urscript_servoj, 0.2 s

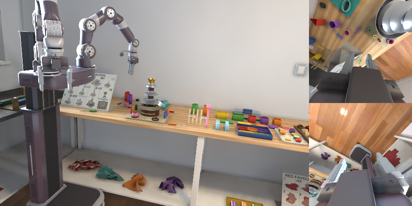R joints 46 -8 40 103 0 45 0, 277 -408 1136, 0 0 -100, -71 -70 0, 94. L joints 51 4 40 93 -6 45 -15, 268 467 1098, -9 1 -100, 52 -85 -5, 37. Torso joints 829. Base. Camera 896 -1207 1337, -24 94 -25, 96 26 6
servoj([0.7971, -0.1367, 0.6948, 1.7925, 0.0064, 0.7940, -0.0058]) # right
rq_move(0) # right
servoj([0.8833, 0.0756, 0.7030, 1.6276, -0.1042, 0.7819, -0.2623]) # left
rq_move(154) # left
set_torso([0.829])
set_base([0.000, 0.000, 0.0000])

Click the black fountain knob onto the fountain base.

servoj([0.7961, -0.1372, 0.6947, 1.7933, 0.0048, 0.7937, -0.0036]) # right
servoj([0.9160, 0.1979, 0.7006, 1.5359, -0.1900, 0.7632, -0.3954]) # left
set_base([0.000, 0.000, -0.0001])
